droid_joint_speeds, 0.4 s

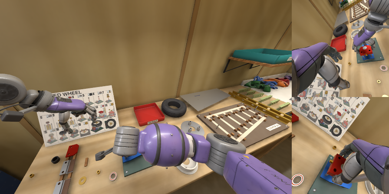R joints 80 11 -81 112 26 -93 69, 417 102 924, 0 -3 -100, 94 33 -1, 59, tips 15 11 124, 23 84 125, 6 85 125, -10 43 56. L joints 132 84 -105 121 100 -56 -9, 424 263 1067, 0 0 -100, -71 71 0, 69, tips 15 -4 124, 24 -89 125, 7 -89 126, -10 -40 66. Torso joints 465. Base. Head 1 33. Camera 160 2 1373, 84 2 -54, 2 -100 0

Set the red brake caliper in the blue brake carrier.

[-0.09, 0.03, -0.12, -0.11, -0.13, 0.17, 0.03, 0.54, 0.000, 0.000, 0.000, 0.000, 0.000, 0.000, 0.000, 0.000, 0.000, 0.000, 0.000, 0.000, 0.01, 0.00, 0.01, 0.00, 0.00, -0.01, 0.00, 0.28, 0.000, 0.000, 0.000, 0.000, 0.000, 0.000, 0.000, 0.000, 0.000, 0.000, 0.000, 0.000, -0.003, 0.000, 0.000, 0.000, 0.00, 0.00]
